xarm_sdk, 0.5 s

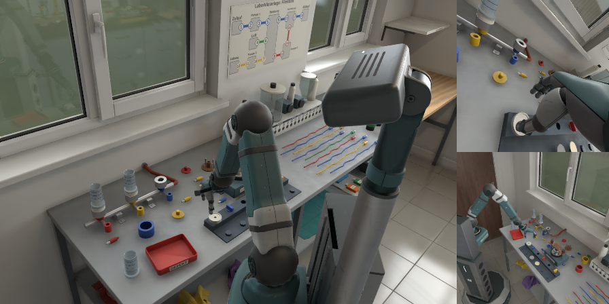R 296 -453 102, 0 0 -100, 43 -90 0, 67, tips 15 6 124, 22 88 125, 4 88 125. Base. Camera 115 641 1025, 9 -85 -53, -99 -14 5
arm.set_servo_cartesian([296.4, -453.1, 101.6, -180.0, -0.3, 25.5])
arm.set_gripper_position(596)
arm.move_thumb(14.6, 5.5, 124.1)
arm.move_index(21.6, 87.7, 125.5)
arm.move_middle(3.8, 88.0, 125.0)
base.move(0.0, 0.0, 0.0)

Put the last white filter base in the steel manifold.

arm.set_servo_cartesian([267.7, -452.0, 75.2, -180.1, 0.0, 22.8])
arm.set_gripper_position(600)
arm.move_thumb(14.7, 5.3, 124.1)
arm.move_index(21.5, 87.9, 125.5)
arm.move_middle(3.9, 88.2, 125.1)
